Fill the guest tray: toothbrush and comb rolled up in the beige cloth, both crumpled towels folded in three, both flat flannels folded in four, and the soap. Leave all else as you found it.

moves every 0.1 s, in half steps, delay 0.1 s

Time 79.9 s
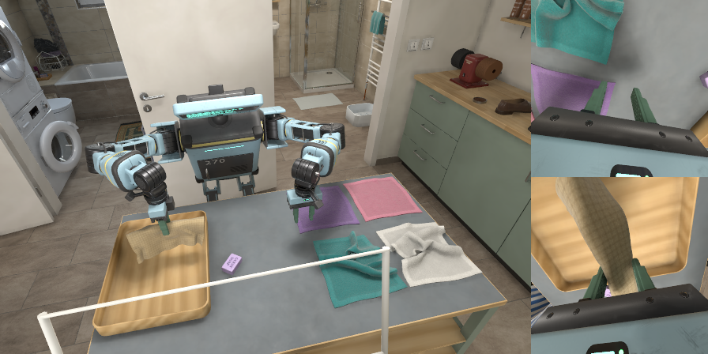C536 R407684435500600500483500599043e347642481 L525694447500600500402500482043e559650515

B503494500
B502496500
B502497500
hold
B500499500
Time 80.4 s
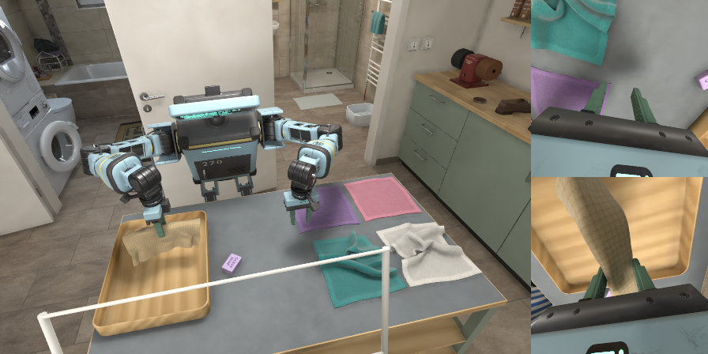C536 R405685433500600500483500599043e344642479 L523694445500600500402500482043e557650513

B500499500
B501497500
B502496500
B503495500
B503494499
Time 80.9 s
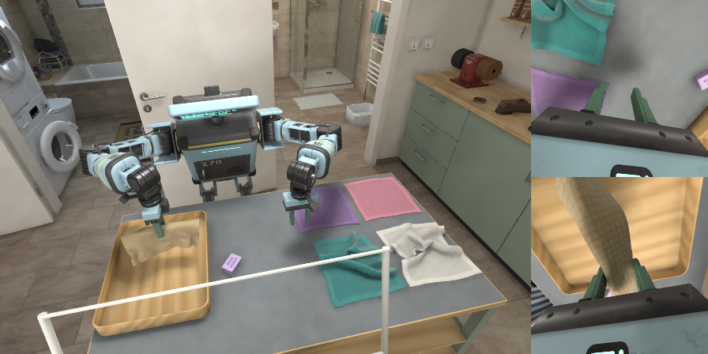C536 R404684432500600499483501599043e343642478 L522694445500600500402500481043e556650513

B503492499
B504491500
B504491500
B504491500
B504491500
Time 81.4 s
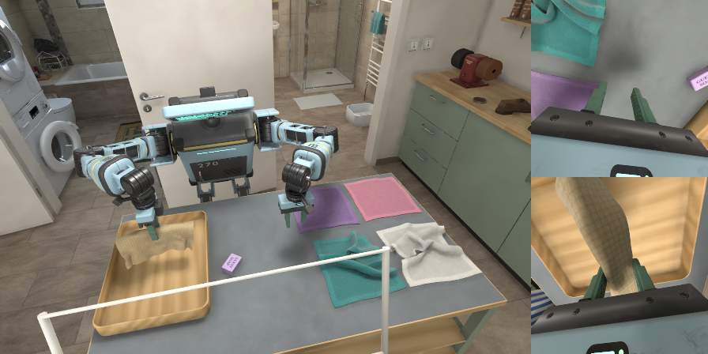C536 R400684429500600500483501599043e340642476 L518694442500600500402500482043e552650510

B504491500
B504492500
B504492500
B504493500
B503494500
